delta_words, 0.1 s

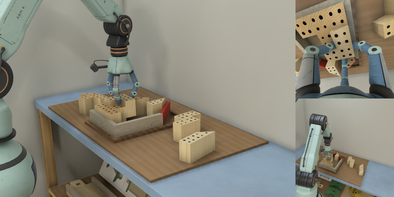R -110 481 1524, -1 100 -2, 23 2 97, 44, tips 0 -31 146, 26 14 146, -25 14 146. Base. Camera 576, -1 31 95, 100 4 0

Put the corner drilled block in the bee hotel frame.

R up 1 open 3t500497500i502501500m497501500 B500500500
